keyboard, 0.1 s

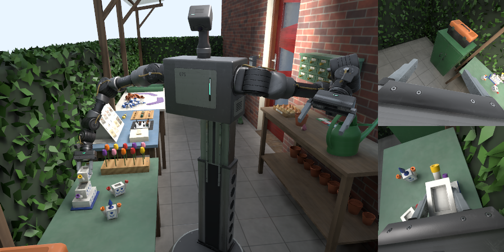R -591 710 1182, 5 77 -64, -100 1 -8, 52. L 401 272 716, -63 54 -56, -71 -10 70, 110. Base. Camera 890, -1 35 94, 100 2 0

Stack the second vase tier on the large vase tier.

R> a4 f9 s3 x10
